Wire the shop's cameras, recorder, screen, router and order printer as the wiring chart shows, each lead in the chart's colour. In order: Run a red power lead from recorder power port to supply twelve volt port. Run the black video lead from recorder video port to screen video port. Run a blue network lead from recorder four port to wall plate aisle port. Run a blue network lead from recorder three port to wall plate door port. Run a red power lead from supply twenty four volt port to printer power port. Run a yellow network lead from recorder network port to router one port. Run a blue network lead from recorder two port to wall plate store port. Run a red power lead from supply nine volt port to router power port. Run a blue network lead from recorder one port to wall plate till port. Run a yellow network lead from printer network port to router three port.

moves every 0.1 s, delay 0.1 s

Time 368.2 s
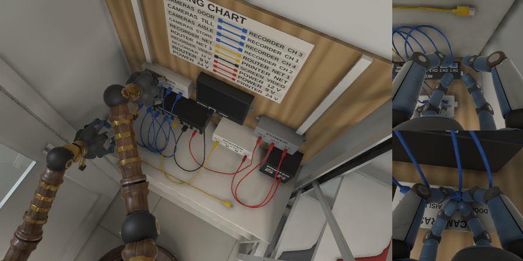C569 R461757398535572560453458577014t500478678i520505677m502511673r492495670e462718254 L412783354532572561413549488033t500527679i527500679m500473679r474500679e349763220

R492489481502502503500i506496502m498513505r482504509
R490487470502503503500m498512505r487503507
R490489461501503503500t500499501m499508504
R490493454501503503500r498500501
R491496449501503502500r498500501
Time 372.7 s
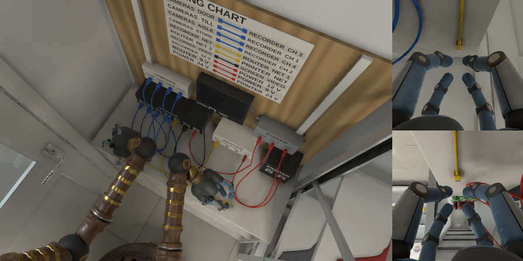C569 R530799290562572469577451540033t500473679i526501679m501526679r474500679e477756209 L413799352440572535508549413033t500527679i527500679m500473679r474500679e399761240

hold
hold
hold
R499499499
L499498499
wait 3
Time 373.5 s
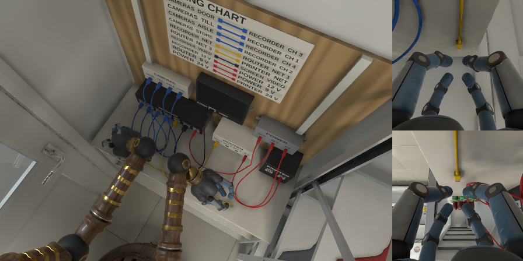C569 R530799291562572469577451540033t500473679i526501679m501526679r474500679e477756209 L413799352440572535508549413033t500527679i527500679m500473679r474500679e399761240

R505506496 L495507501
R511513493500499500500 L489514503
R512518492 L488519503
R509519494500499501500 L491520502500501500500
R505517497 L495517500
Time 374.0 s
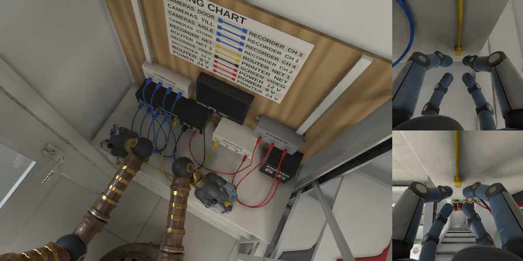C569 R534805288562572469577451541033t500473679i526501679m501526679r474500679e478757206 L409806353440572535508549413033t500527679i527500679m500473679r474500679e397761240

R501513498 L498513499
L500506499
R499501499 L500501499
R500500499
hold
Rt500499500
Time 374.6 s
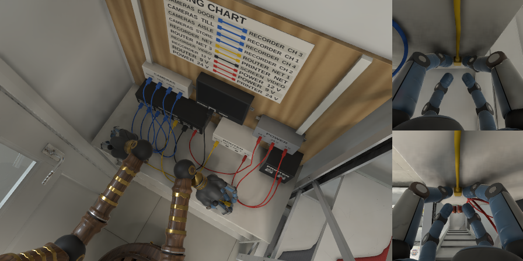C569 R535810288562572469577451541032t500474679i526501679m501526679r474500679e479758206 L408810353440572535508549413033t500526678i527500679m500473679r474500679e396761239

Lt500502501
Rt500502500i498499500m499498500r502500500 Lt500498500i498500500m500503500r502500500
R500501499t500506500i492499500m499496500r508500500 L500501499t500496500i492500500m500505500r508500500
R500502499t500504500i495500500m500495500r505500500 L500502499t500496500i490500500m500505500r505500500
R500502499t500504500i495500500m500495500r505500500 L500502499t500496501i495500500m500505500r505500500
R500503499t500498500i501499499m500495500r505500500 L499503499t500502501i502501500m500505500r505500500
R500504499t500499500i498499499m500499499r501500499 L499504500t500500499i494502497m500503498r503500498
